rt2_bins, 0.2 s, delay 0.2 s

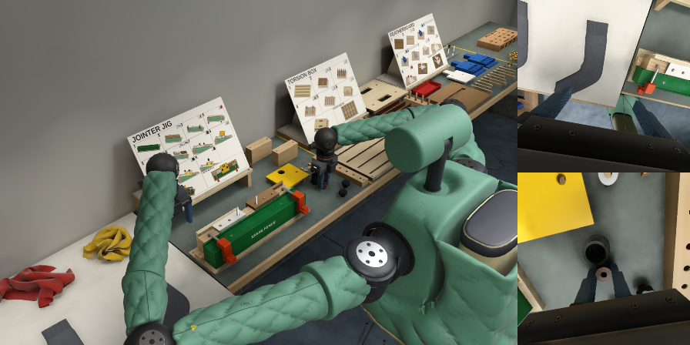R 636 -286 21, 0 1 -100, -1 -100 -1, 26. L 599 450 273, 0 0 -100, 0 -100 0, 110. Base. Camera -410 1044 1264, 60 -56 -58, -70 -72 -3

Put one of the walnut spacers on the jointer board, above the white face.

0 128 128 149 128 128 128 225 128 128 128 128 128 128 0 128 128 128
